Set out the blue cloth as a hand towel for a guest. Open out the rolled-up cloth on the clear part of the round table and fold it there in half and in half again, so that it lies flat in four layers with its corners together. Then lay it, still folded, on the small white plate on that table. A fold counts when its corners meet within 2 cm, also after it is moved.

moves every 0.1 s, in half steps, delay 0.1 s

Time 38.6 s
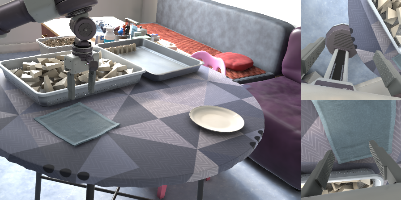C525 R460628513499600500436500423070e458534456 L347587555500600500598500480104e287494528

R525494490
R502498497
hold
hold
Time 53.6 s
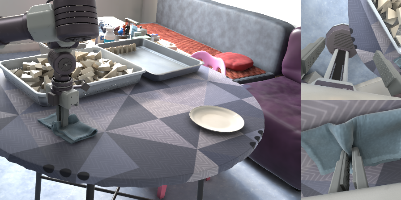C525 R443650497499600500579501439008e461545448 L347587555499600500598500480104e287494528

R492420502516500520500
R490420505520500524500
R487428509522500528500
R486438510525500532500
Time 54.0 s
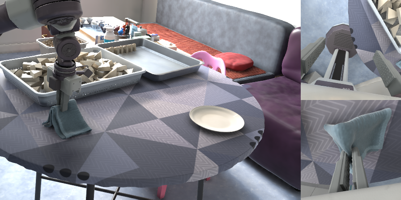C525 R442634498486598512578518440008e450534434 L346587555500600500598500480104e287494528

R485450512526500533500
R484462511524500529500
R489478507516500520500
hold
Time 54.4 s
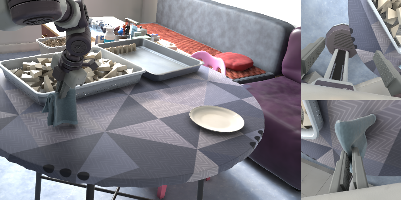C525 R439625500466590527572544445008e445535424 L347587555500600500598500480104e287494528

hold
hold
R497498498
hold
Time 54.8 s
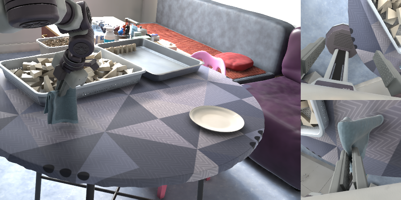C525 R439624501464589529571546446008e445536424 L347587555500600500598500480104e287494528

hold
R497498498
hold
hold
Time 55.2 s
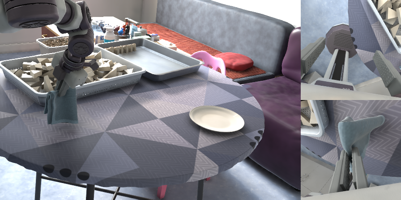C525 R439624501465589528571545446008e445535424 L347587555500600500598500480104e287494528

R497498498
hold
hold
hold
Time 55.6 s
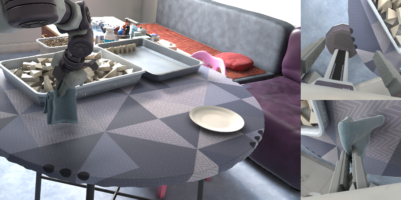C525 R439624500465589528571545446008e445535424 L347587555500600500598500480104e287494528

hold
hold
hold
hold
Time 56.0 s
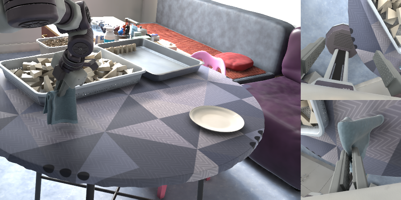C525 R439624500465589528571545446008e445535424 L347587555500600500598500480104e287494528

R494496501508500510500
R493494503516500520500
R493494503520500524500
R494494501520500524500
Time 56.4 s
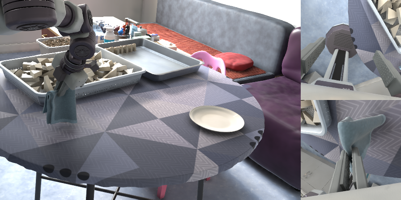C525 R438624501457584534566555449008e445539421 L347587555500600500598500480104e287494528

R493492503520500524500
R493492503518500523500
R494494501514500516500
hold
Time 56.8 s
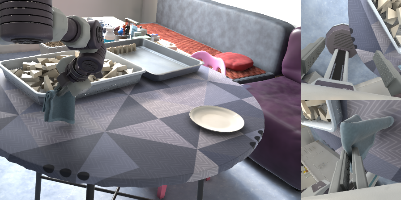C525 R437623502445571544556571457008e445544418 L347587555500600500598500480104e287494528

hold
hold
hold
hold
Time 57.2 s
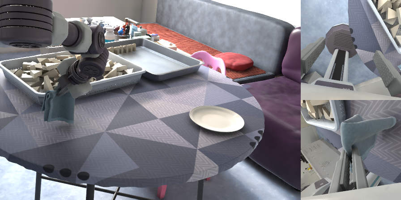C525 R437623502444569545555572459008e445544417 L347587555500600500598500480104e287494528

R499498502
hold
hold
hold
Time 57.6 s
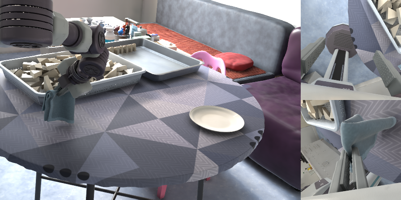C525 R437623502444569545555572458008e445544418 L347587555500600500598500480104e287494528

hold
hold
hold
hold
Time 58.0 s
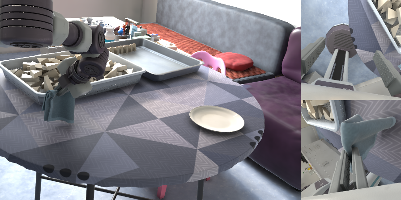C525 R437623502444569545555572458008e445544418 L347587555500600500598500480104e287494528

hold
hold
hold
hold
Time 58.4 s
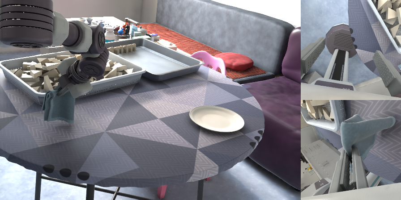C525 R437623502444569545555572458008e445544418 L347587555500600500598500480104e287494528

hold
hold
hold
hold
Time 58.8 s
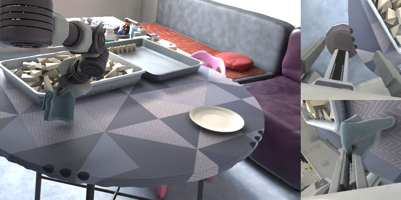C525 R437623502444569545555572458008e445544418 L347587555500600500598500480104e287494528

R504512493
R514524485
R528526475
R537520467
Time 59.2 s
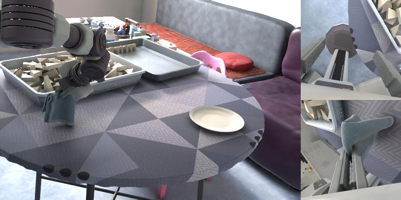C525 R439626500444569545555572459008e446545419 L347587555500600500598500480104e287494528

R543514461
R544512459
R547514459
R548518457
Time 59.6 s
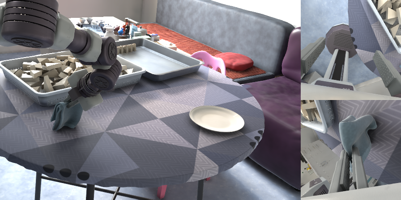C525 R449629493444569546555572459008e447543421 L347587555500600500598500480104e287494528

R547522459
R546530461
R542538463
R540542466
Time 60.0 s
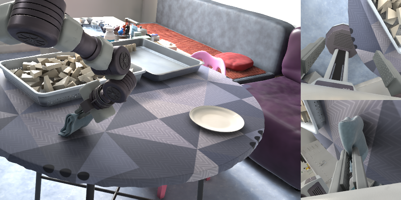C525 R459635485444569545555572459008e450545425 L347587555500600500598500480104e287494528

R534544472
R528546475
R520544480
R517538485498500499510
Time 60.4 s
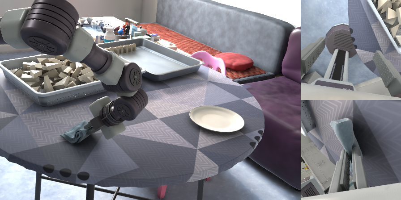C525 R466644479444569545555572459008e455550429 L347587555500600500598500480104e287494528

R507520493
R498500499500500500517
R492486502
R493482500501500498513
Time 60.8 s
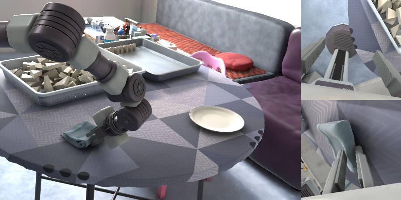C525 R467648478443569545555572458026e456551430 L347587555500600500598500480104e287494528

R503484495
R513488487500500500500
R521486482
R523482482498500499504
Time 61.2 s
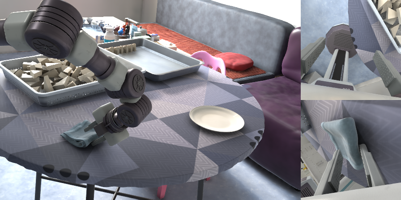C525 R469645476444569545555572458036e456550431 L347587555500600500598500480104e287494528

R519472486490500489500
R510462495485500479509
R503460507481500474500e474446493
R499464516479500473516
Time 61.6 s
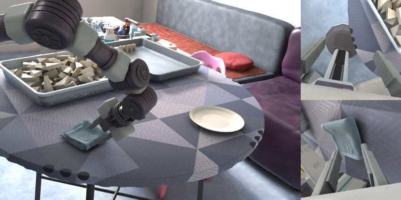C525 R472639474451577540562563453048e452541430 L347587555500600500598500480104e287494528

R498470522478500474500
R496472526480500476519
R492474531481500474500
R491474532479500473519
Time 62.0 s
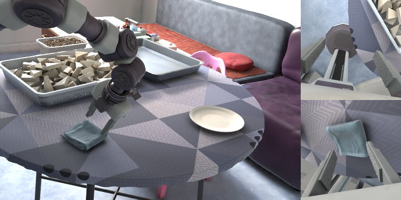C525 R472634480466590527572543445069e447532431 L347587555500600500598500480104e287494528

R490472534478500474500
R491474530482500477500
R493484519489500484500
hold
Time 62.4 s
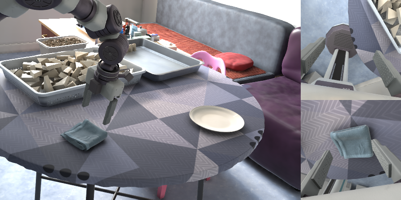C525 R471629486483598514577522441084e445525436 L347587555500600500598500480104e287494528

R498498499500500500500
hold
hold
R499528478500498500482
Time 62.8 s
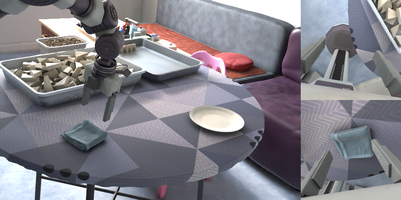C525 R471629486484598513578521441084e445525436 L347587555500600500598500480104e287494528

R501558458501496503464
R502574444
R503570447502498501500
R500560467500498500500
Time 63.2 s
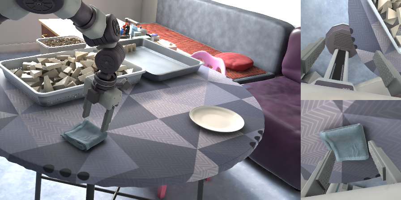C525 R471640478482597513578522442061e448531433 L347587555500600500598500480104e287494528

R499550487
R497538498
R497526501500500500493
R496514500503500502500
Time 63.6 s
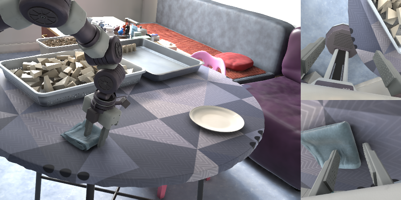C525 R471650476482597513579522443048e451536434 L347587555500600500598500480104e287494528

R491506504504500505486
R490502505506500509500
R490502505508500510490
R490500505510500511500
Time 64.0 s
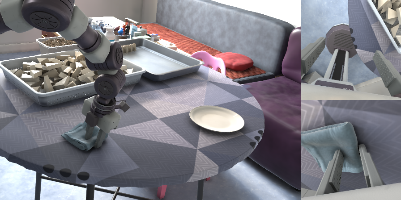C525 R470652477477596516578528444031e452538433 L347587555500600500598500480104e287494528

R489500507510500514490
R489500507513500517500
R486500508515500521490
R486498508519500526500
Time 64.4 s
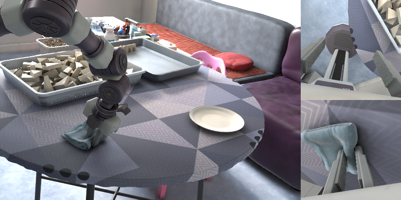C525 R468652478467591524574541446017e453541433 L347587555500600500598500480104e287494528

R486498508520500529500
R490498505514500519500
R494498501506500509500
R496500500502500501497
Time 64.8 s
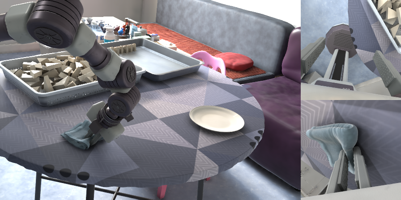C525 R466652479454582533566557452013e455546433 L347587555500600500598500480104e287494528

R496500500500500500493
R496500500500500500494
R498500499500500500494
R498500499500500500495
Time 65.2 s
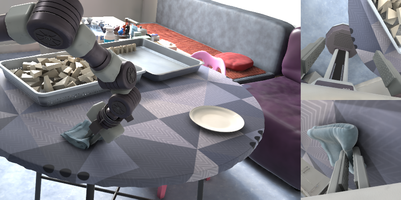C525 R466652480453582534566558452010e455546433 L347587555500600500598500480104e287494528

R498496499500500500495
R497478501
R496458500
R494438501
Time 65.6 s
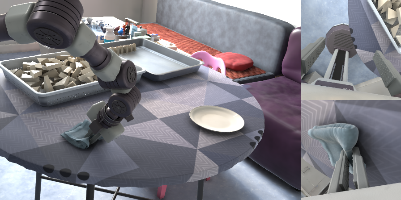C525 R466649480453582533566557452009e454543432 L347587555500600500598500480104e287494528

R491426504
R486416508
R481412512
R482416510e470460488
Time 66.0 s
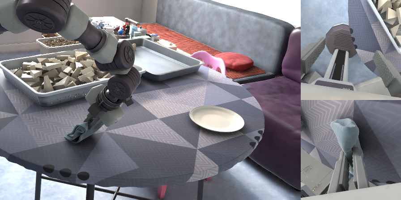C525 R464634481454582533566557451009e447533430 L347587555500600500598500480104e287494528

R487426506
R493454503
R497482501
hold
